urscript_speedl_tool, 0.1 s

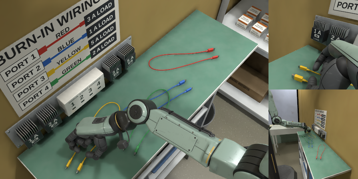R -161 899 364, -30 87 -38, -91 -16 37, 7, tips 23 38 129, 24 75 130, 8 52 90, -13 48 80. Base. Camera 928, 0 82 57, 100 0 0

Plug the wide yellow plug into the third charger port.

speedl(in_tool([0.054, 0.003, 0.039, 0.00, 0.00, 0.00]), a=5)
rq_move(240)
set_thumb([0.000, 0.000, 0.000])
set_index([0.000, 0.000, 0.000])
set_middle([0.000, 0.000, 0.000])
set_ring([0.000, 0.000, 0.000])
set_base([0.000, 0.000, 0.00])
